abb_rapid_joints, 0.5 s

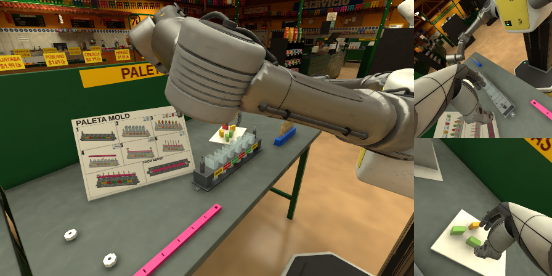R joints 67 50 -68 102 50 -63 55, 728 -137 896, -1 0 -100, 95 30 -1, 48, tips 13 18 134, 25 82 135, 7 82 136, -11 43 71. L joints 94 81 -73 94 142 -86 -65, 569 317 1122, 0 0 -100, 22 97 0, 64, tips 12 -10 134, 26 -91 135, 7 -91 135, -11 -44 71. Torso joints 662. Base. Camera 123 742 1328, 60 -67 -44, -75 -67 -1
T_ROB_R: MoveAbsJ [66.5,49.8,-68.2,102.3,50.3,-63.0,55.3], vmax, fine, tool0;
T_ROB_R: g_MoveTo 47.6;
T_ROB_R: Set_thumb [13.3,18.5,134.1];
T_ROB_R: Set_index [25.5,82.3,135.5];
T_ROB_R: Set_middle [6.7,82.3,135.7];
T_ROB_R: Set_ring [-10.9,43.3,71.2];
T_ROB_L: MoveAbsJ [93.9,80.9,-72.5,94.4,142.0,-85.7,-65.2], vmax, fine, tool0;
T_ROB_L: g_MoveTo 64.4;
T_ROB_L: Set_thumb [12.0,-10.4,133.9];
T_ROB_L: Set_index [25.6,-91.0,135.3];
T_ROB_L: Set_middle [7.3,-91.1,135.3];
T_ROB_L: Set_ring [-10.8,-43.7,70.9];
Set_torso [661.7];
Set_base [0.0,0.0,0.0];

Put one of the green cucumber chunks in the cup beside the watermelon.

T_ROB_R: MoveAbsJ [64.2,49.1,-68.7,100.3,47.9,-60.4,54.6], vmax, fine, tool0;
T_ROB_R: g_MoveTo 47.9;
T_ROB_R: Set_thumb [13.3,18.1,134.2];
T_ROB_R: Set_ring [-10.9,43.2,70.7];
T_ROB_L: g_MoveTo 65.0;
T_ROB_L: Set_thumb [11.9,-10.5,133.9];
T_ROB_L: Set_index [25.6,-90.4,135.3];
T_ROB_L: Set_middle [7.2,-91.3,135.3];
T_ROB_L: Set_ring [-10.8,-43.6,70.3];
Set_base [-0.1,0.1,0.0];
